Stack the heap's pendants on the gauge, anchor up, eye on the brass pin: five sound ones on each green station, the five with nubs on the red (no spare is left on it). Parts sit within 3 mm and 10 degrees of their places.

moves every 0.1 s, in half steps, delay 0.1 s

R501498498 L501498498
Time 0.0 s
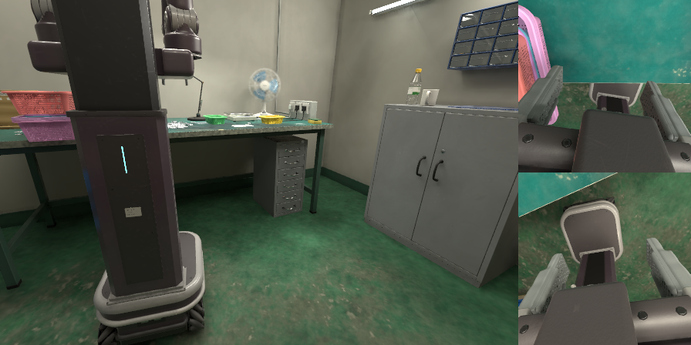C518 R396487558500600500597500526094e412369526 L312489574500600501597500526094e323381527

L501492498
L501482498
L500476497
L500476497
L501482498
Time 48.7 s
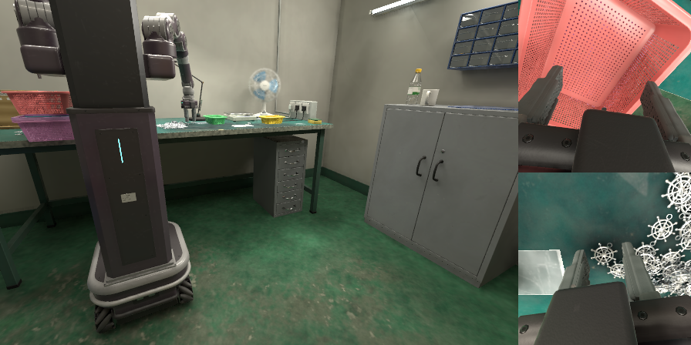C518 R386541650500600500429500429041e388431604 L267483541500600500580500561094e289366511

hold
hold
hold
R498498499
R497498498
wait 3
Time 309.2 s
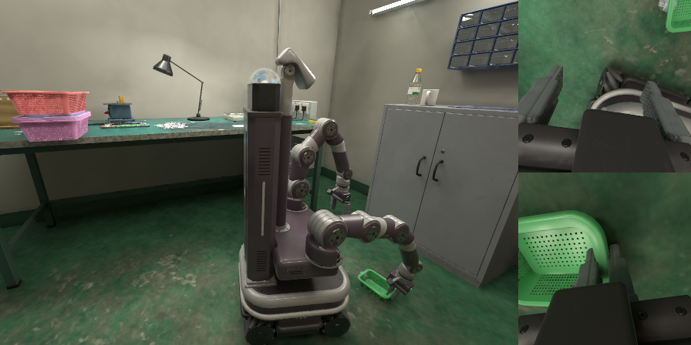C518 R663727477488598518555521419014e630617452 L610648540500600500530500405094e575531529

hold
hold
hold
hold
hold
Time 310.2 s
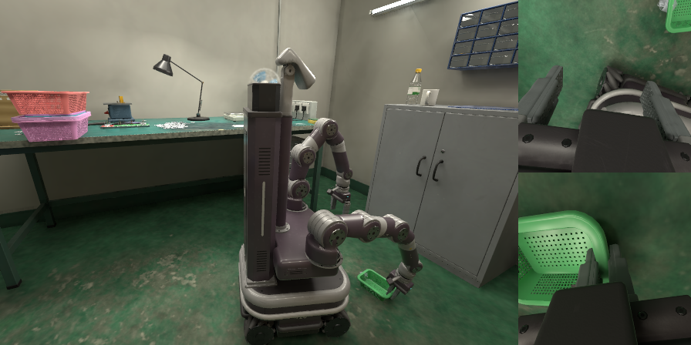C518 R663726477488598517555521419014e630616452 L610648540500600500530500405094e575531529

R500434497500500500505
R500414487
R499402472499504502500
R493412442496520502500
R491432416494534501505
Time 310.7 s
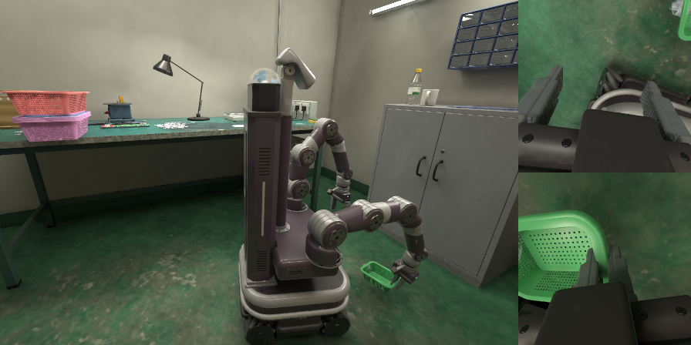C518 R663706473490598517553520417014e631596451 L610648540500600500530500405094e576532529

R489448399494542501500
R491458393494546501500
R491464390494546501500
R489468389494546501500
R490470387494546501500
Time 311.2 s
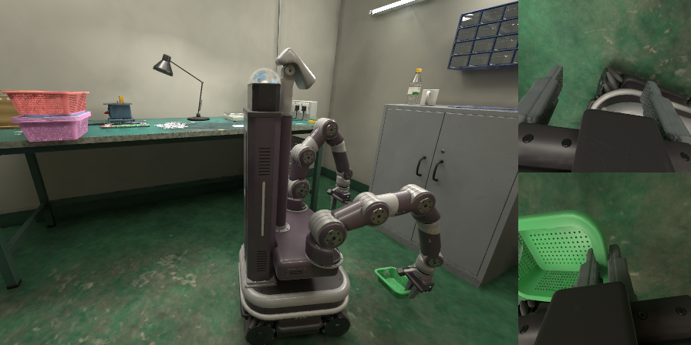C518 R661694445496599516516517403013e631577435 L610648540500600500530500405094e576532529

R490470387496544499500
R490470387497544498500
R489470389497546498500
R489472389497546500500
R490472387498546499500
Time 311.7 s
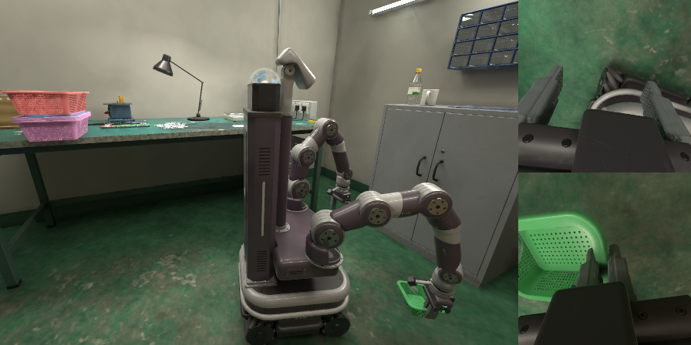C518 R658687415504599514475514404013e627568414 L610648540500600500530500405094e576532529

R490470387500546497500
R490470387500546497500
R490470387501546498500
R490470387501546498500
R491470386501546498500
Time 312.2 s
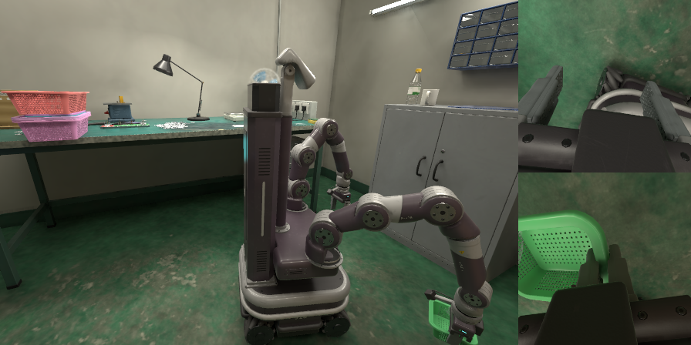C518 R656679385511599512438517423013e619563396 L610648540500600500530500405094e576532529

R492470388502546497500
R492472398502540497500
R492476414502534497500
R494482438501526498500
R498488463501516498500
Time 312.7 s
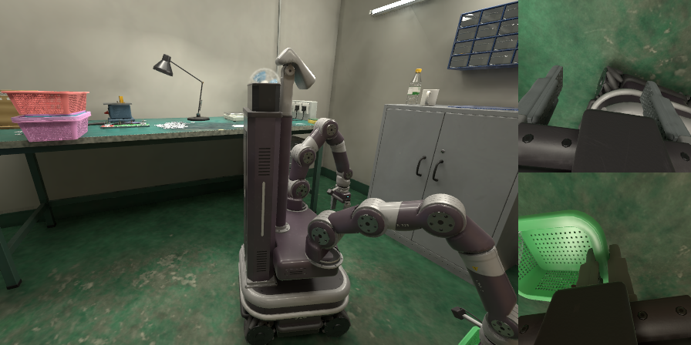C518 R654672359518598510415520451013e610563382 L610648540500600500530500405094e576532529

R498494483
R499496494
hold
hold
hold
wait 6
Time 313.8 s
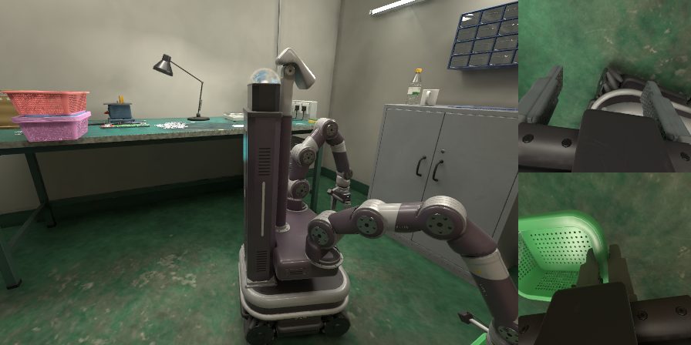C518 R654672355518598509413521455013e609563379 L610648540500600500530500405094e576532529

hold
R500494500 L499496502
R500488500e500490500 L499490502e500492500
R500480500e500482500 L500484500e503484500
R500476500e500476500 L500476500e504476501
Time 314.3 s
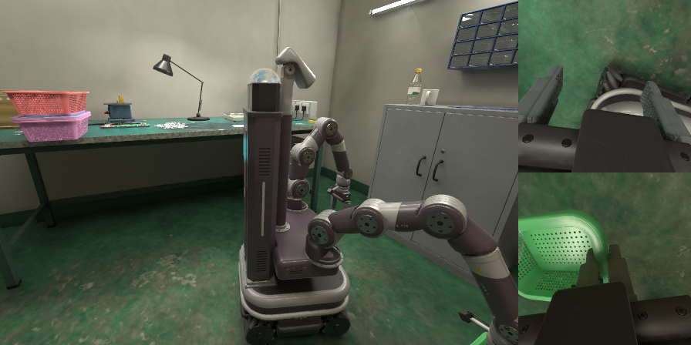C518 R654670355518598510413521455013e609562379 L610647540500600500530500405094e575531529

R500470500e500472500 L500470500e503470500
R499462502e500464500 L497464500e502466501
R499456502e500458500 L497460500e500460500
R500452500e499454502 L500454500e498456499
R500448500e498452503 L500448500e494454498
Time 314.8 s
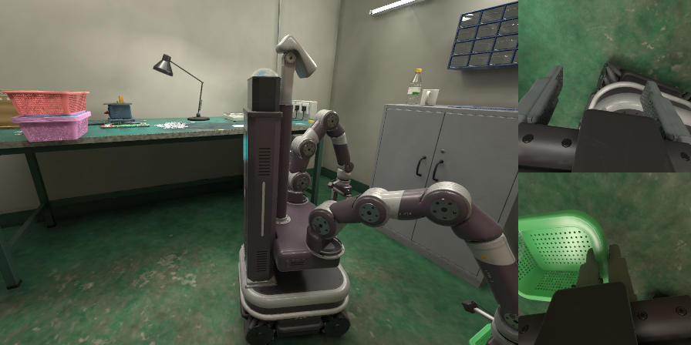C518 R654661355518598509413521455013e609553380 L610637540500600500530500405094e575522529

R500446500e498452503 L499448502e494454498
R497450500e499454502 L499452502e497456500
R499456502e500458500 L500458500e502458501
R500458500e500460500 L500460500e503460500
R500456500e500458500 L499458502e500460500
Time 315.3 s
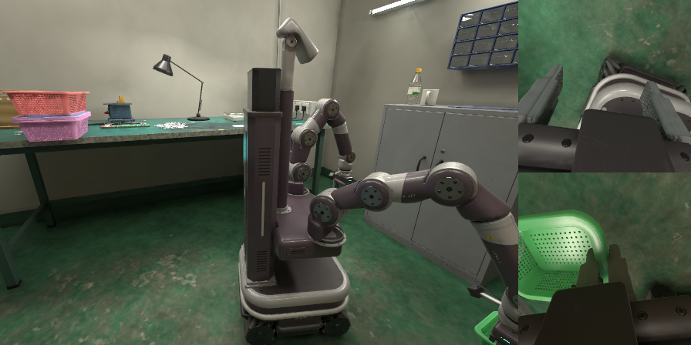C518 R654648355518598510413521455013e608541380 L610625540500600500530500405094e574510529

R500454500e500456500 L499456502e500458500
R499454502e500456500 L499456502e502456501
R499454502e500456500 L500456500e502456501
R500452500e500456500 L500454500e500456500
R500452500e499456502 L497454500e498456499
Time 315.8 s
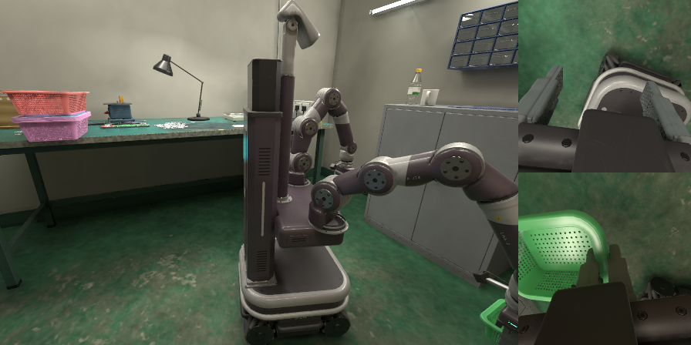C518 R654636355518598509413521455013e608529380 L610613540500600500530500405094e574498529

R500454500e500458500 L497456500e500458500
R497458500e500458500 L499460502e503460500
R497460500e500460500 L502460501e504460501
R500458500e500460500 L499460502e503460500
R500454500e500456500 L497456500e498458499
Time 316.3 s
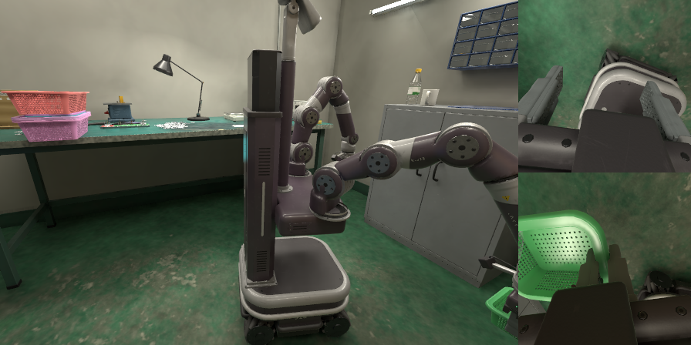C518 R654625355518598509413521455013e608518380 L610601540500600500530500405094e574487529

R499450502e499454502 L499452502e498456499
R499452502e499456502 L500456500e500458500
R499456502e500460500 L499460502e500460500
R499460502e500462500 L499460502e500460500
R500460500e500462500 L499460502e500462500
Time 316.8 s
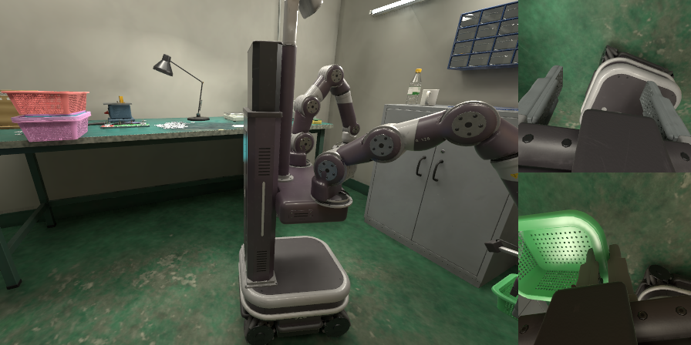C518 R654613355518598510413521455013e608506380 L610590540500600500530500405094e574475529

R500458500e500462500 L500460500e500462500
R499458502e500460500 L500460500e500462500
R499460502e500460500 L497462500e503462500
R498458499e500460500 L497460500e502460501
R498458499e500460500 L499460502e502460501
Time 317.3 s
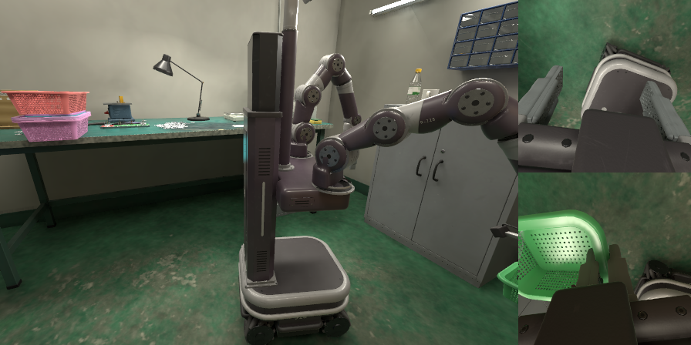C518 R654603355518598510413521455013e608496380 L610579540500600500530500405094e574465529

R499458502e500460500 L499460502e502460501
R499458502e500460500 L499458502e502460501
R499456502e500460500 L499458502e500460500
R499458502e500460500 L499460502e502462501
R499458502e500460500 L499460502e502460501
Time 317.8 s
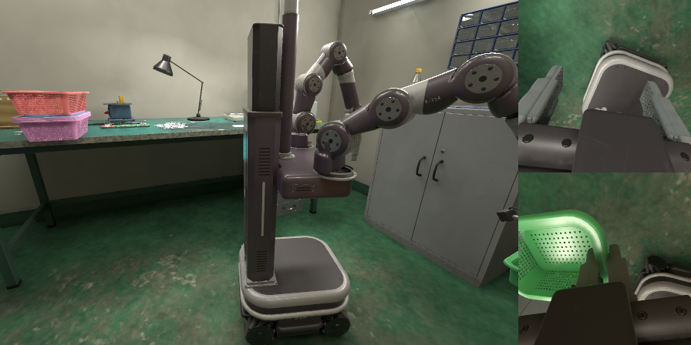C518 R654592355518598509413521455013e608485380 L610568540500600500530500405094e574454529

R500456500e500460500 L499458502e500460500
R500458500e500460500 L497460500e500460500
R497456500e500460500 L497458500e500460500
R497456500e499458502 L500458500e500460500
R499458502e500462500 L499462502e503462500
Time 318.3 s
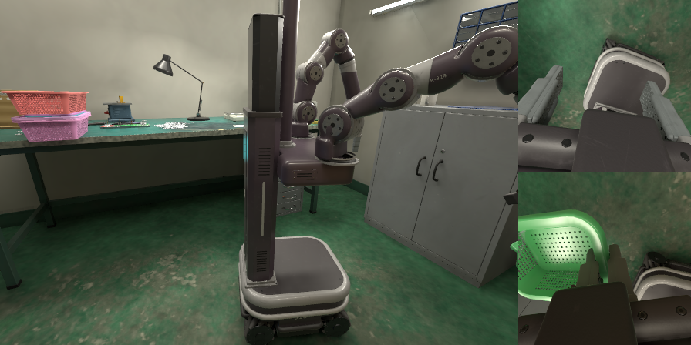C518 R654581355518598509413521455013e608474380 L610557540500600500530500405094e574443529

R499462502e503464500 L499464502e504464501
R499466502e504466498 L499468502e508464503
R499474502e502472497 L499474502e509470502
R499480502e501480498 L497482500e504480501
R499486502 L497488500e500488500
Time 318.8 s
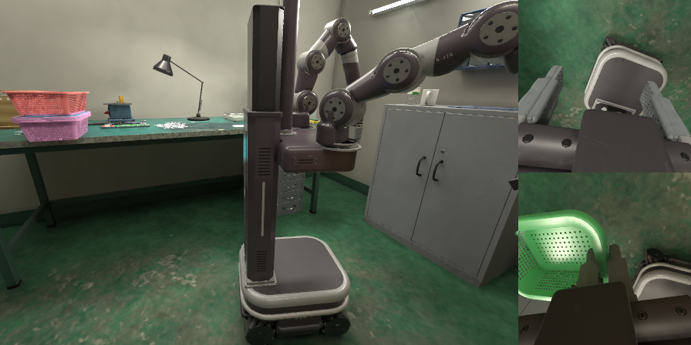C518 R654573355518598510413521455013e609465379 L610549540500600500530500405094e576433529

hold
hold
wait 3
R500494500 L499496502
R500490500 L499492502
R497482500e500484500 L499484502e500486500
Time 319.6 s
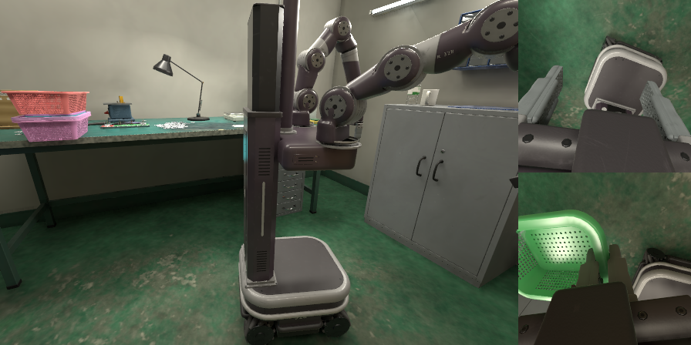C518 R654572355518598510413521455013e609463379 L610548540500600500530500405094e576432529

R497472500e500474500 L497474500e504474501
R499464502e500466500 L499466502e504464501
R499458502e499460502 L499460502e500462500
R499450502e498454503 L499450502e494456498
R497448500e498454503 L497448500e492456497
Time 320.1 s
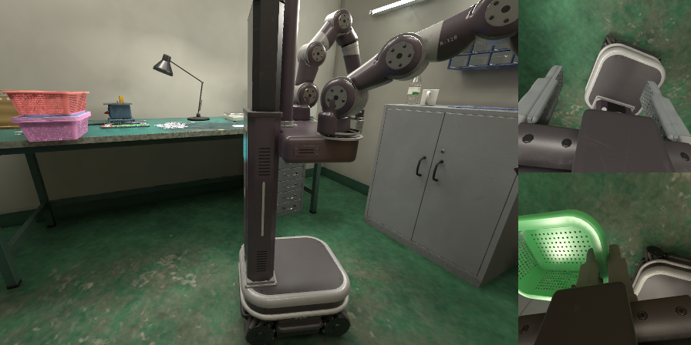C518 R654564355518598509413521455013e609456380 L610541540500600500530500405094e575424529

R499452502e499458502 L497454500e497460498
R499458502e500460500 L499460502e500462500
R499458502e500460500 L499460502e502462501
R497458500e500460500 L499460502e502462501
R497456500e500460500 L499460502e500462500
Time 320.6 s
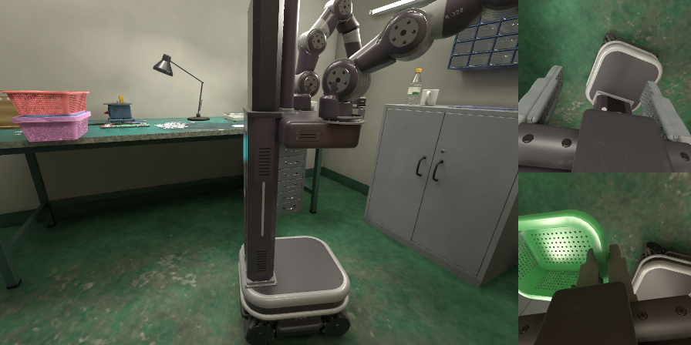C518 R654552355518598510413521455013e608444380 L610529540500600500530500405094e574413529

R499458502e500460500 L499460502e502462501
R499456502e500460500 L497458500e500458500
R499458502e500460500 L497458500e500460500
R499458502e500460500 L499460502e502462501
R499460502e500462500 L499462502e504462501
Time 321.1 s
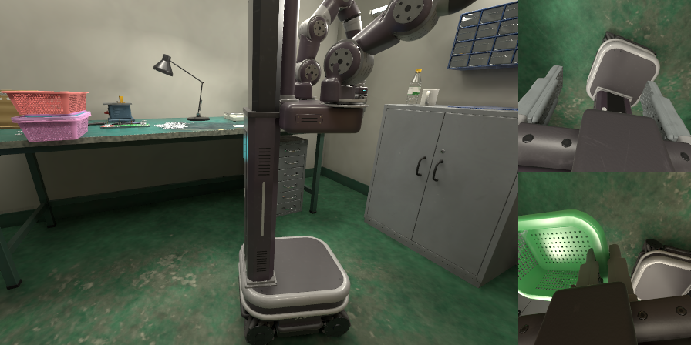C518 R654541355518598510413521455013e608433380 L610518540500600500530500405094e574402529

R499460502e500462500 L498462503e502462501
R497460500e500462500 L499462502e502462501
R497456500e500460500 L499458502e500460500
R499458502e500460500 L497458500e500460500
R499458502e500460500 L498458503e500460500
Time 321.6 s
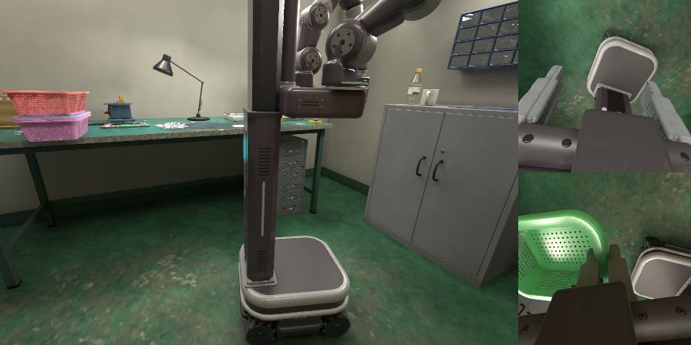C518 R654531355518598510413521455013e608423380 L610507540500600500530500405094e574391529

R499456502e500460500 L499460502e500460500
R499456502e499458502 L499460502e500460500
R498458503e500460500 L497460500e500460500
R497458500e500460500 L496460502e500460500
R497458500e500462500 L499460502e502460501
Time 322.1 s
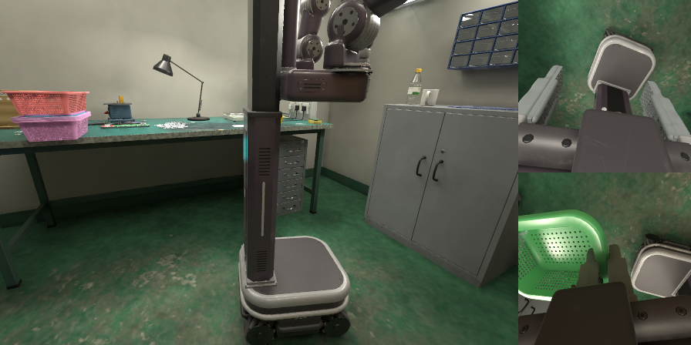C518 R654520355518598509413521455013e608412380 L610496540500600500530500405094e574381529

R499460502e500462500 L499460502e502462501
R499460502e500462500 L499460502e500462500
R499460502e500462500 L498462503e502462501
R497466500e501466498 L496468502e506466502
R499474502e504472498 L497476500e510472503
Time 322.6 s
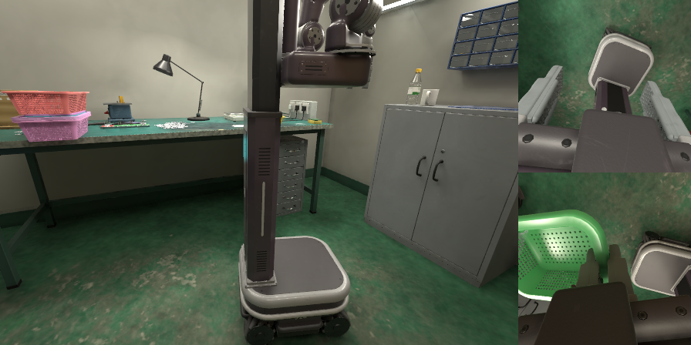C518 R654509355518598510413521455013e608401380 L610486540500600500530500405094e574370529

R499484502 L499486502e509484502
hold
hold
hold
hold
